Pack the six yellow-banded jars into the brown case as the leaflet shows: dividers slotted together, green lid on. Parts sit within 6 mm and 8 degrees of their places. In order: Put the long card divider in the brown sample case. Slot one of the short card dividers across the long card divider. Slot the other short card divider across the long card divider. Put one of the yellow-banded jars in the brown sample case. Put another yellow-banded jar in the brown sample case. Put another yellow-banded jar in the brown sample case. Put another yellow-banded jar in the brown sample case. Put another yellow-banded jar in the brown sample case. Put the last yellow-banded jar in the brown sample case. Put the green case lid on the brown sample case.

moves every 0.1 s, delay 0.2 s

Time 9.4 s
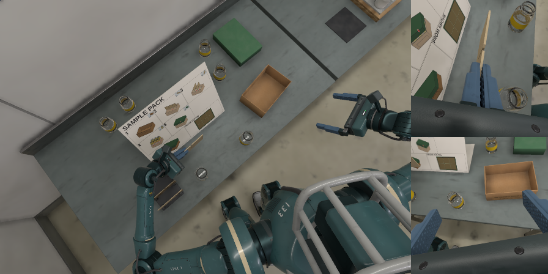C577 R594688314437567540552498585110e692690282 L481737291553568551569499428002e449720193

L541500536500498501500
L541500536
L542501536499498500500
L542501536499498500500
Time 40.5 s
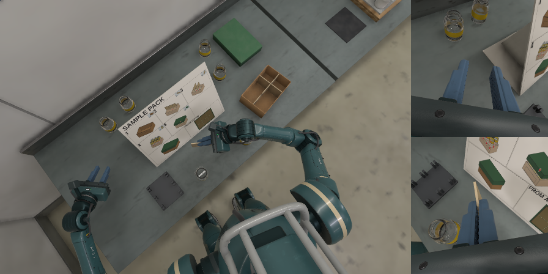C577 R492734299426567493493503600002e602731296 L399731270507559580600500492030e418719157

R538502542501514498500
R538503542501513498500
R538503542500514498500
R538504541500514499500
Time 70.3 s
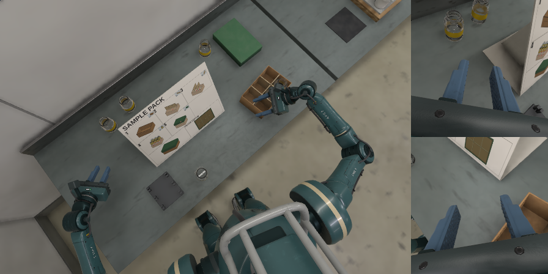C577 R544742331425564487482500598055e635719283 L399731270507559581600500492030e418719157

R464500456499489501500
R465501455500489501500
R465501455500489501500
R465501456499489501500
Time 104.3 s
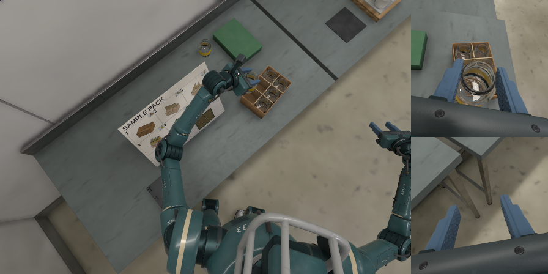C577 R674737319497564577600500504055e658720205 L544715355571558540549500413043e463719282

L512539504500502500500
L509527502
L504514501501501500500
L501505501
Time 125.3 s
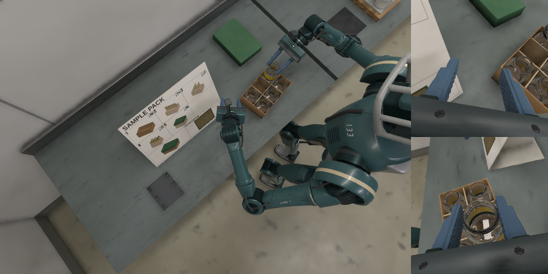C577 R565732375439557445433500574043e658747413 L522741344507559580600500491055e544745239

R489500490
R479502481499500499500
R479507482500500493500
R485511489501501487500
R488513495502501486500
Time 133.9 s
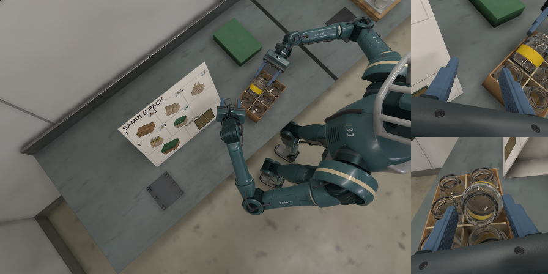C577 R558750371444534425420501560060e664731423 L522741344507559580600500491055e544745239

R500500500500500500460
R500500500500500500460
R500500500500500500460
R501500500500500500490
R501500500500500500490
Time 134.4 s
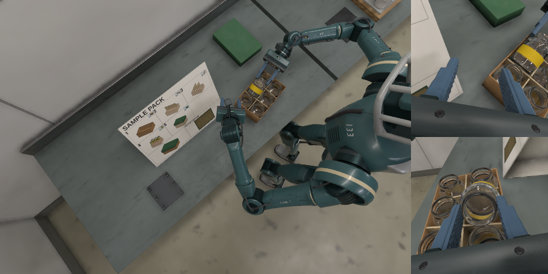C577 R558750371444534425420501560044e664731423 L522741344507559580600500491055e544745239

R500496500502500498490
R500488501505500495500
R500482500509501492500e491474510
R498484498511501490500
R497488497512502488500
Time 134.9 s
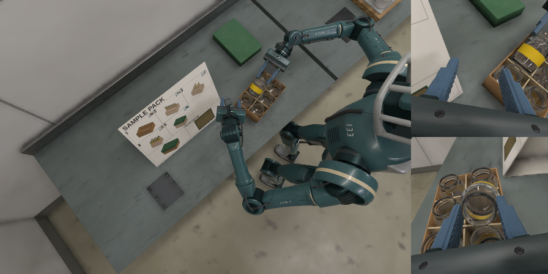C577 R558747371445541427420502560044e662725425 L522741344507559580600500491055e544745239

R496489498513502487500
R496489497514502487500
R495490496514502487500
R495492495514502487500
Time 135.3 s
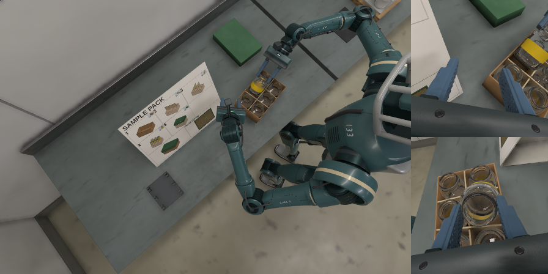C577 R557742370453563438422504563044e652716427 L522741344507559580600500491055e544745239

R494493496514502487500
R494495495514502487500
R494495495514502486500
R495496495513502487500
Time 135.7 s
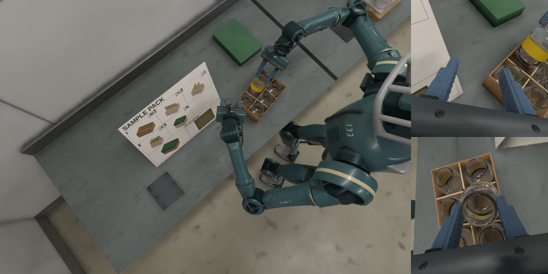C577 R555739368466583455425505566044e638707424 L522741344507559580600500491055e544745239

R495497495513502488500
R495498496511502490500
R496498497508501492500
R498499498504500495500
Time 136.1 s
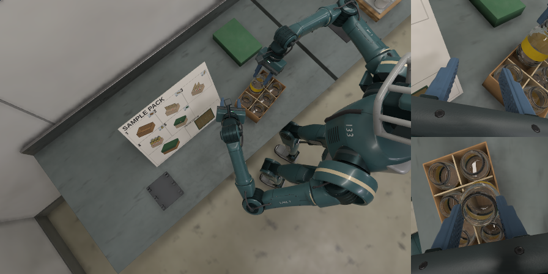C577 R553738365483595474428506569044e624700418 L522741344507559580600500491055e544745239

hold
R500500500500500500500
hold
hold
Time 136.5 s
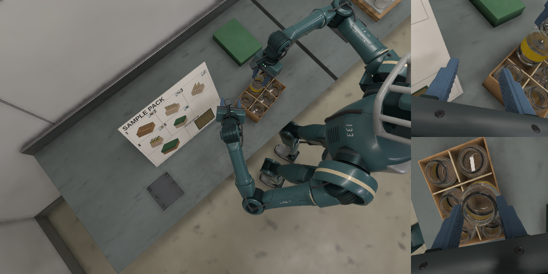C577 R552738365489597479429507570044e621698416 L522741344507559580600500491055e544745239

R499504500498500497500
R499507500496500494500
R499508500497500495500
R499507500
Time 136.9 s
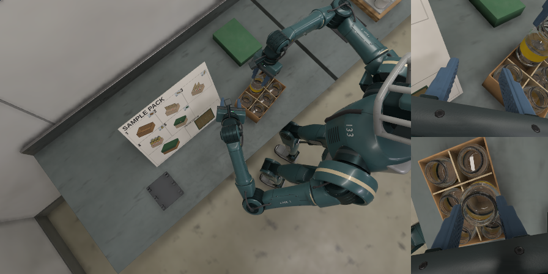C577 R552740365492597476429512570044e620700415 L522741344507559580600500491055e544745239

R500504500502500501500
R501503499503500503500
R503503498504500505500
R504505497505500506500
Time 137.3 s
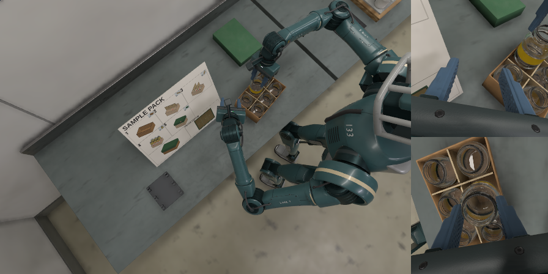C577 R552742365492597478429510570044e619700415 L522741344507559580600500491055e544745239

R503503498
R501500499501500502500
hold
hold
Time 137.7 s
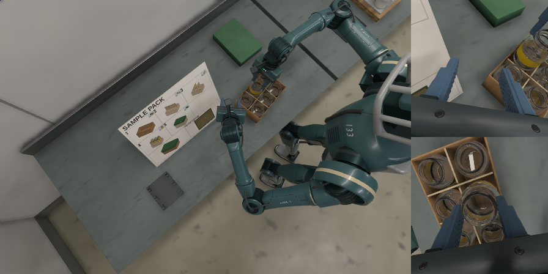C577 R553743364487597482429503570044e621700416 L522741344507559580600500491055e544745239

R500508500
R500516500
R501522500e502508501
R501523500e502506501
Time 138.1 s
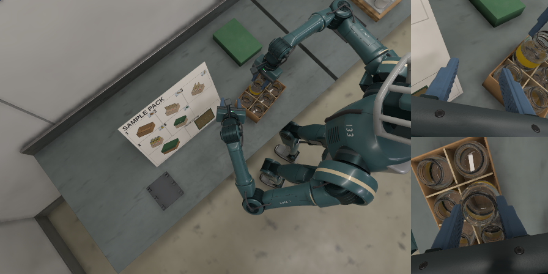C577 R553747364486597482429503570044e621702417 L522741344507559580600500491055e544745239

R501521500500499500500e501509500
R501519500e501510500
R500515500e501508500
R500510500e499504499
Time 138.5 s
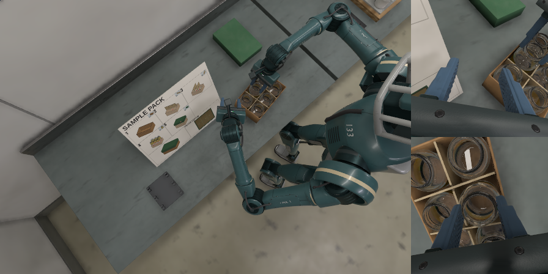C577 R553756364486597482428503570044e622706417 L522741344507559580600500491055e544745239

R500505499
hold
R500500500
hold
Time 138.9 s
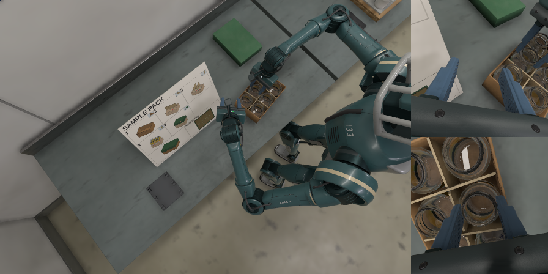C577 R553759364486597482428503570044e622707417 L522741344507559580600500491055e544745239

R500500500500500500512
hold
hold
hold
R500498500
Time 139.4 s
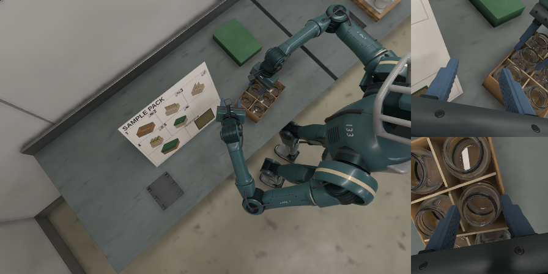C577 R553759364486597482428503570056e622707417 L522741344507559580600500491055e544745239

R502489503
R505481507
R514486518
R523495528
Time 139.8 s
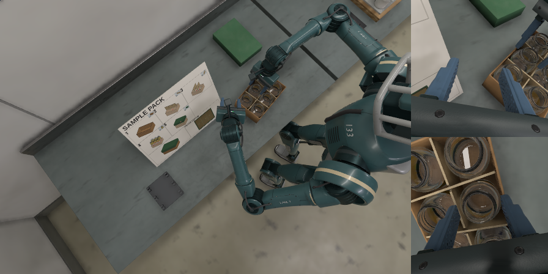C577 R554754365486597482428503570056e623705418 L522741344507559580600500491055e544745239

R524502530
R520506524
R511512513500500499500
R504516505
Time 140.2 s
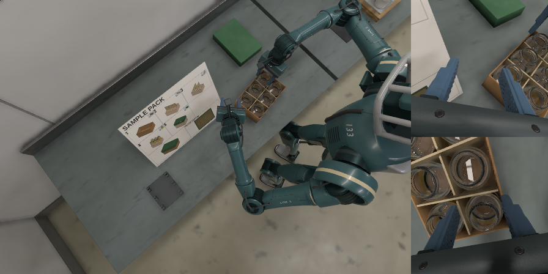C577 R563754376486597482428502570056e635705424 L522741344507559580600500491055e544745239

R500511501
R500504500
hold
hold
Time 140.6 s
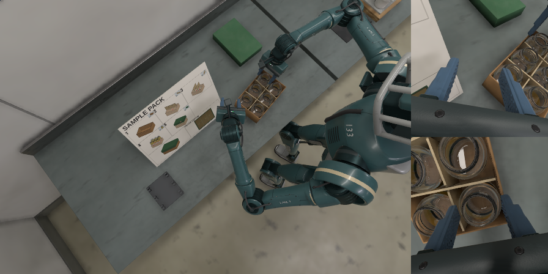C577 R564759378487597482428503570056e637707424 L522741344507559580600500491055e544745239

R500500500500500500460
R500499500500500500460
R500499500500500500460
R500500500500500500460
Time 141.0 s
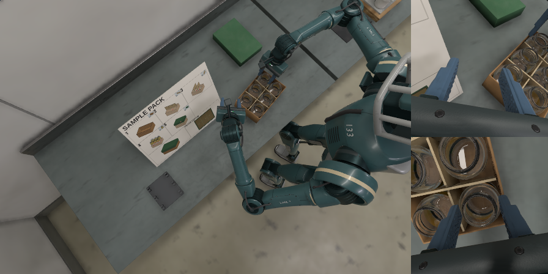C577 R564759377487597482428503570044e637707424 L522741344507559580600500491055e544745239

R500500500500500500490
R499499499500500500490
R498499498500500500490
R498499498
R499500499
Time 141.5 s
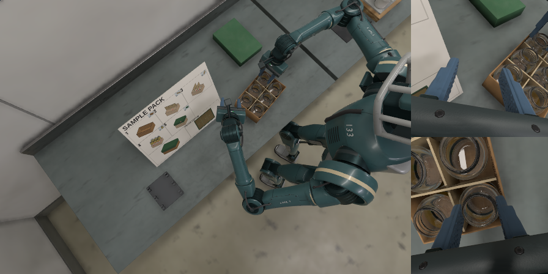C577 R563759377487597482428503570044e636707424 L522741344507559580600500491055e544745239

hold
hold
hold
R500500500500500500514 L505508498500504500500
L510517496500509500500
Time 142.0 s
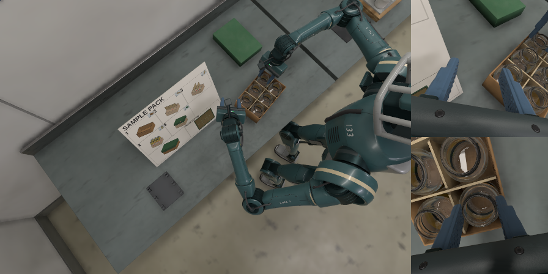C577 R563759377487597482428503570044e636707424 L522741344507559580600500491055e544745239

L515526493499514500500
R500498500 L518531492499518501500
R500487500 L519534491499519501500
R500476500 L520535491499519500500
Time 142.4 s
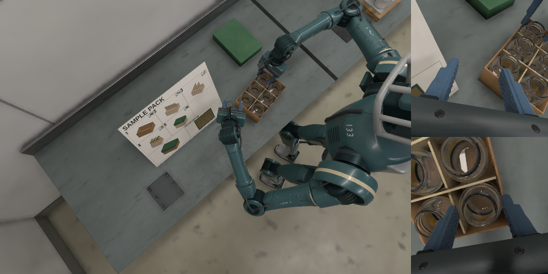C577 R563759377487597482428503570058e636707424 L527749342519560578597500476055e547748237

R500473500 L520535491499520500500
R500478500 L519533491499519500500
R499487500 L517529492499516501500
R500496500 L514522495500513501500
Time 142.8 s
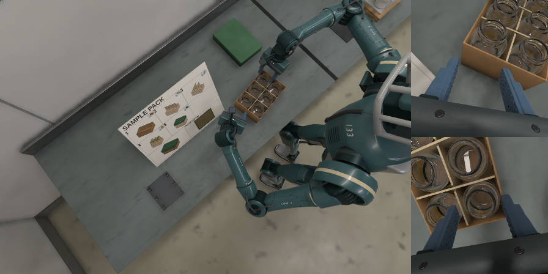C577 R563749377486597482428503570058e636703424 L535764338540561568586500449055e549751237

L512515501500508500500
L511509507499503500500
L510505511
L511502513500500500500
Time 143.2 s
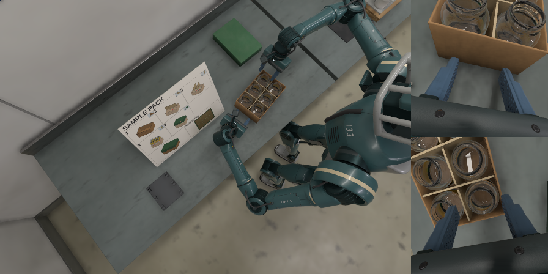C577 R563747377487597482428503570058e635702424 L541773337550561561577500436055e550752239

L511501514
L512501515
L512500514
L511500513
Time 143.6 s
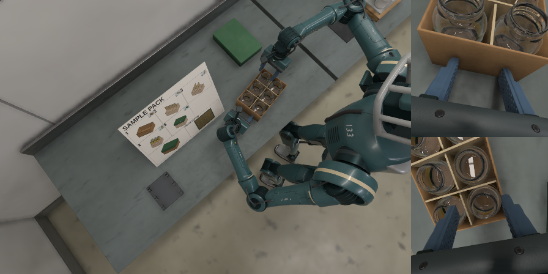C577 R563747377487597482428503570058e635702424 L546774342551561561577500436056e551754243

L507500508
L502500503
L497498496
L493496492
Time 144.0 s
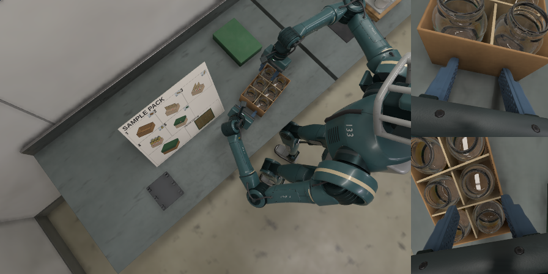C577 R563747377487597482428503570058e635702424 L549774347550562561577500436056e551754245

L494497493
hold
hold
hold
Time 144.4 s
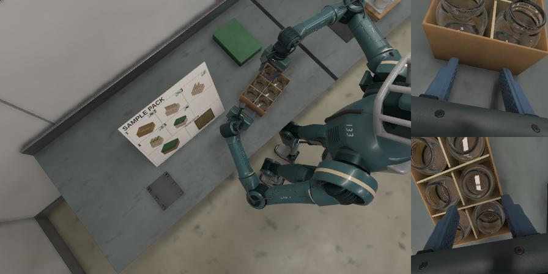C577 R563747377487597482428503570058e635702424 L548773344550561561577500436055e551754244

Le495493497
Le487484492
L499500500e483479490
Le484478491
L500499500e485477493
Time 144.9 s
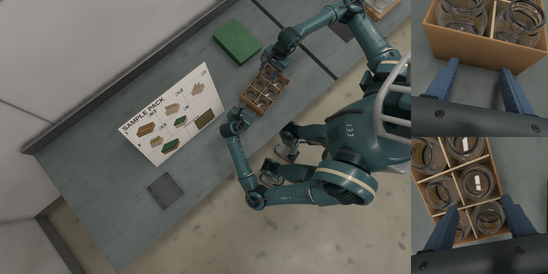C577 R563747377487597482428503570058e635702424 L548773344550562561577500436055e546748241

Le486477494
Le487478495
hold
Le496493499
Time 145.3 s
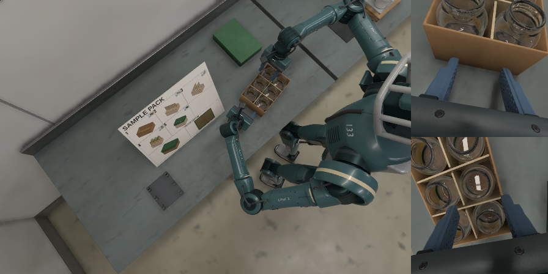C577 R563747377487597482428503570058e635702424 L548773344551562560577500436055e540739238

L500500500
hold
hold
R499500506499501501532 L500487500500500500460
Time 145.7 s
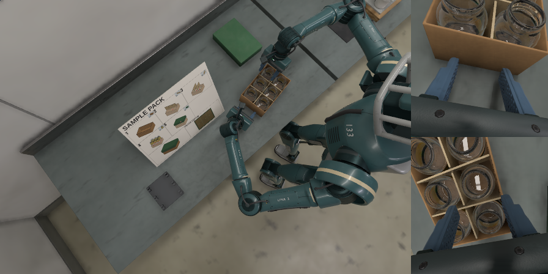C577 R563747377487597482428503570058e635702424 L548773344551562561577500436055e539737238

R498501513498501502500 L501472500500500500460
R498502521498501503500 L500458501500500500460
R498503525497501504500 L500451502500500500460
R498503530497501504500 L498449507500499500464
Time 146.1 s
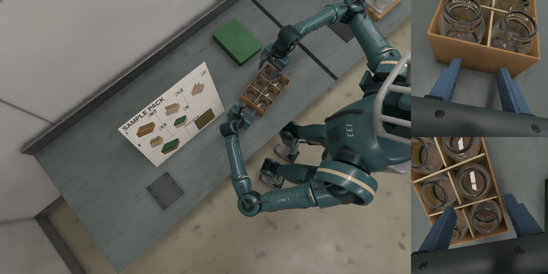C577 R563748380485597480429503570074e639703425 L548765344551561561577500436040e537733238

R497503532496501504500 L496454515500498500500
R497503534496501505500 L493467526500492500500
R497503534496501505500 L489481535500485499500
R497503534496501505500 L486492541500481499500
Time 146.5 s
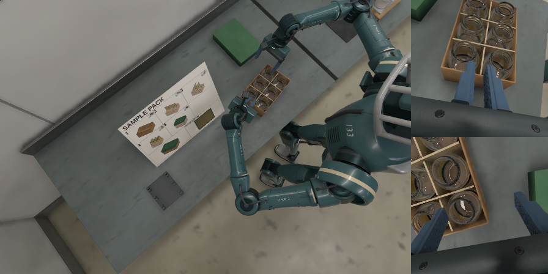C577 R561749393478594475430502571090e646705427 L546745349548562562579500438004e533726244

R497503534496502505500 L484497546500480500500
R497503534497502505500 L483499549500481500500
R497504534497501505500 L483501549500481500500
R496503534496501505500 L483502547500480500500
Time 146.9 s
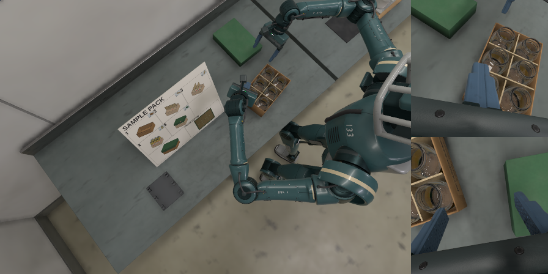C577 R560750408470591470431502573090e651707428 L540741367531562572592500461000e532723256

R497503534496501505500 L483502546501480500500
R497503534496502505500 L484504543501480501500
R497503534496502505500 L485507540500480501500
R497503533496501504500 L485510536500481500500
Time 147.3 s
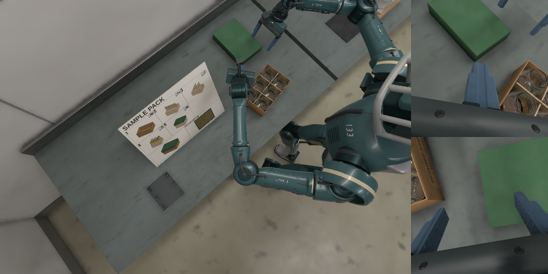C577 R558751422463586465432500574090e652709428 L533742387510561578599499488000e534720272

R497503533496501504500 L486513534500481500500
R497503532497502505500 L486519534500480500500
R497503529497501505500 L486524535500480500500
R498502525497501503500 L487531530500481500500
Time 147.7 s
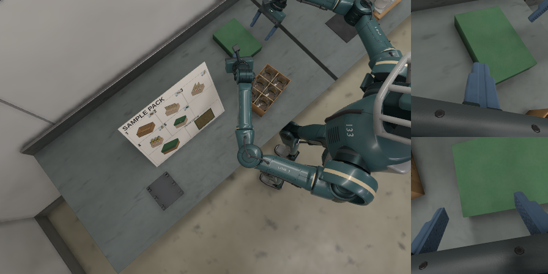C577 R556752437457581461434501575090e648711427 L527746402488562578599500516000e539720287

R498501519498501502500 L489534524500482501500
R498500513499501502500 L492530515500486501500
R499500509 L496521508499491500500
L497512503499495500500
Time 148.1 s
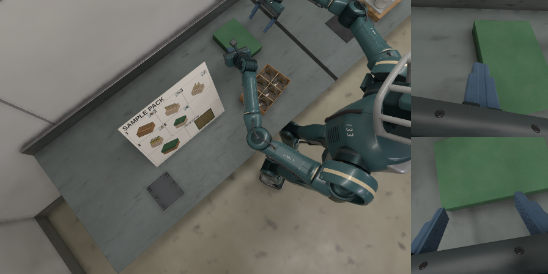C577 R555752446452577458435500576090e643712425 L522758415468561572591500541000e550723301

R500500501500500500500
hold
hold
R499510498 L501507500
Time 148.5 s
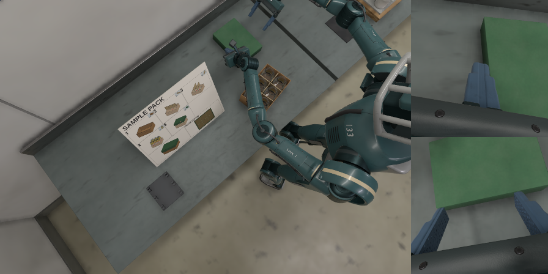C577 R555752448451577458435500576090e642712425 L521762416463562570588500547000e552723303

R499521496 L501514500500501500500
R500530494 L501519500
R500532493 L501520500500501500500
R499532493 L502517501
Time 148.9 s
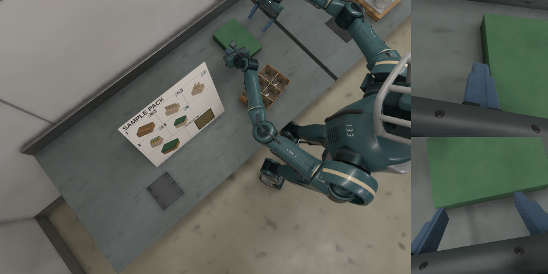C577 R555758447451577458435500576090e642715425 L521766416464562570589500546000e553725303

R498530493 L502514501
R498525494 L503513501
R497519496500499500500 L503511502
R497515496 L503510502
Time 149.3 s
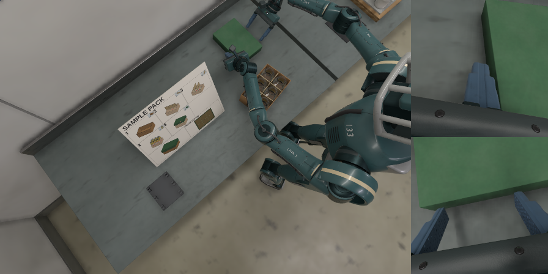C577 R554772444451577458435500576090e641721423 L522773416464562570589500545000e556728305

R496513496 L502509502
R498509498 L502506501
hold
hold
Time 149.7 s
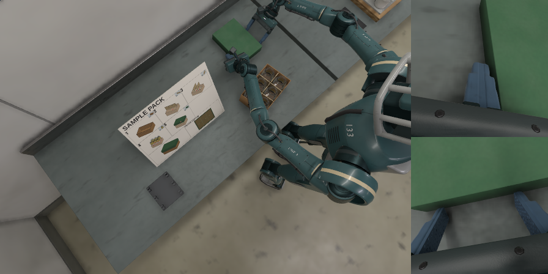C577 R553776443451576458435500576090e639722422 L524776417464562570589500545000e558729306

hold
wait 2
L498501502
hold
hold
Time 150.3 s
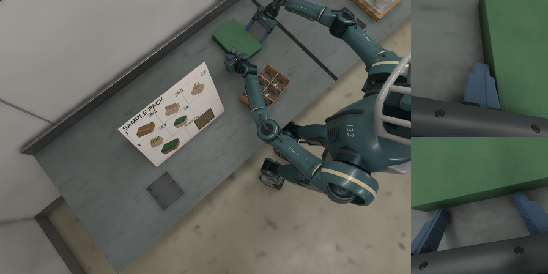C577 R553776443451576458435500576090e639722422 L524777417464562570589500545000e558729306

hold
R499505499500500500500
R499500500
R498494503 L498501500
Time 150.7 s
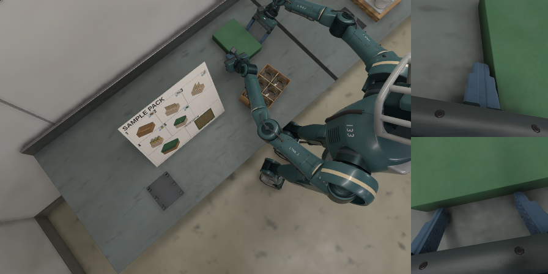C577 R553776443451576458435500576090e639722422 L524777417464562570589500545000e558729306

R497489505
R498491504 L499499500
hold
hold
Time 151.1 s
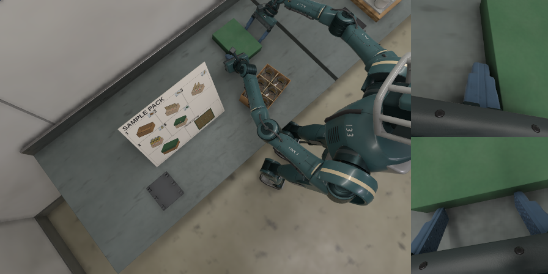C577 R552773445451576458435500576090e638721422 L523777417464562570589500545000e558729306

hold
R500500500
hold
L501500499
L502500499
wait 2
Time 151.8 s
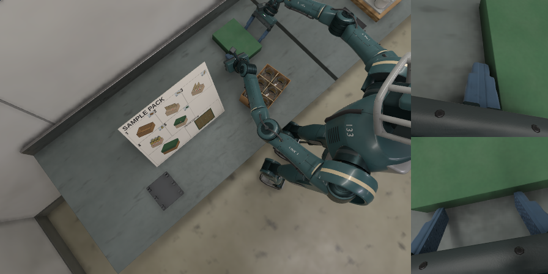C577 R553773445451576458435500576090e638721422 L523777417464562570589500545000e558729306

hold
R498500499 L502500502
R496500497 L504500503
R495500496 L505500504
R495498495500500500500 L506497505
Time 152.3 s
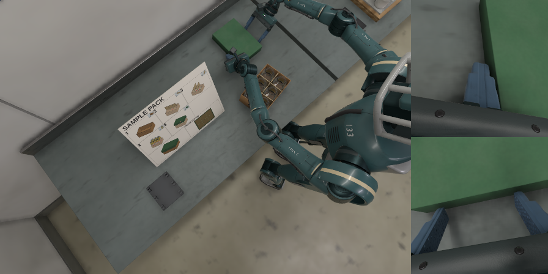C577 R552773444451576458435500576090e638721422 L524777418464562570589500545000e558729307

R495486493500502500500e508492505 L505486506501503500500
R495472492500505501500e519487509 L505472506501506500500
R497460490499507502500e524484511 L505460506501509500500
R498456489499509502500 L506455507501511499500
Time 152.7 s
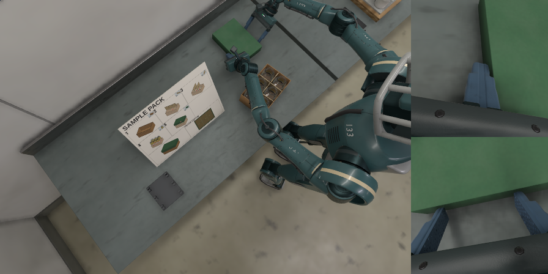C577 R552770444451577460437500577090e642718424 L523773418464562570589501545000e557727306

R500454487499509501500 L508454506501512499500
R503456485499509501500 L511455504501512499500
R506466484499507502500 L516465501501509500500
R508478484499505502500 L520478499501507500500
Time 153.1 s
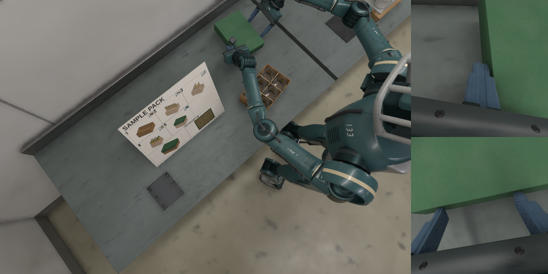C577 R554752441446578466447500585090e653710428 L522756418474562574594501533000e550719303

R504488489 L517490501
R497494493 L512496503
hold
hold
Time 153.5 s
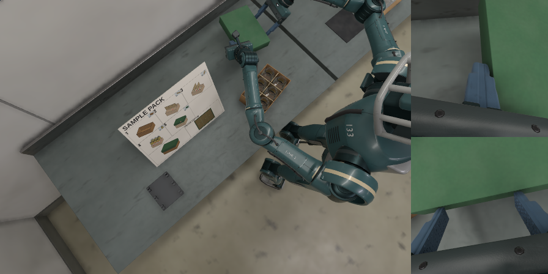C577 R559744437444577470453500588090e660708429 L525748417478562575596501527000e548717301

hold
hold
B499500499
B498501496
R495498495 B497502493
